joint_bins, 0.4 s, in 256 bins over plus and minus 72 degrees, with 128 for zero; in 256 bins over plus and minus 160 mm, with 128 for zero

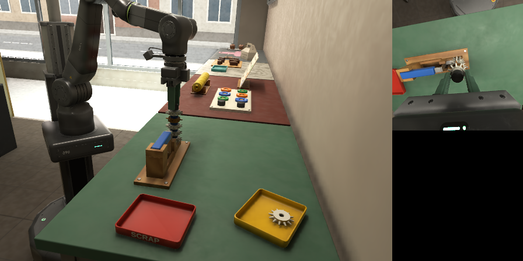R joints -31 33 67 0 80 168, 554 221 1010, 0 -1 -100, -69 72 0, 36. Torso joints 377. Base. Camera 1307 -181 1277, -77 50 -38, 53 85 4

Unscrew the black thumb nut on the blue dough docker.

128 128 128 128 127 128 50 128 128 128 128
